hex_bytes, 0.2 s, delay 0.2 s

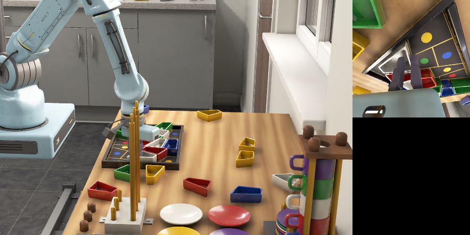R -115 646 1556, 2 100 -1, -86 2 51, 13. Base. Camera 678, 0 33 95, 100 -1 0

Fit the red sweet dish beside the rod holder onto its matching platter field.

80080576F800800800D1C800800800
